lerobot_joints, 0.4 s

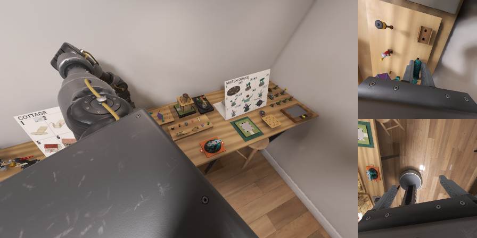R joints 131 33 -122 104 -75 30 156, 513 -279 449, 0 0 -100, 0 -100 0, 110. L joints 70 92 -129 81 -32 8 65, 190 722 59, 0 1 -100, 32 95 0, 18. Torso joints 922. Base. Head 50 53. Camera 98 58 760, 39 47 -80, 77 -64 0
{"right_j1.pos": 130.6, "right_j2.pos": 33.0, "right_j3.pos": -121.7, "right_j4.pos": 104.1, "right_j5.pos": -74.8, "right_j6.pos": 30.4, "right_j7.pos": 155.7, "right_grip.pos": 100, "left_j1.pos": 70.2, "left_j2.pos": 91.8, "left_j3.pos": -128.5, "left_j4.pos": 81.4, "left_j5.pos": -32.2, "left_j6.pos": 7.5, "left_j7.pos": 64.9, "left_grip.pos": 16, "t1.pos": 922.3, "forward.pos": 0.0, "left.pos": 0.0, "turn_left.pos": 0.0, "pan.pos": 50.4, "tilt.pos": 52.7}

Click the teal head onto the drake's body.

{"right_j1.pos": 130.5, "right_j2.pos": 32.8, "right_j3.pos": -121.7, "right_j4.pos": 103.8, "right_j5.pos": -74.8, "right_j6.pos": 30.4, "right_j7.pos": 155.5, "right_grip.pos": 100, "left_j1.pos": 75.9, "left_j2.pos": 97.1, "left_j3.pos": -112.4, "left_j4.pos": 93.5, "left_j5.pos": -53.4, "left_j6.pos": -0.5, "left_j7.pos": 51.3, "left_grip.pos": 0, "t1.pos": 922.2, "forward.pos": -0.1, "left.pos": 0.0, "turn_left.pos": 0.0, "pan.pos": 50.4, "tilt.pos": 52.7}
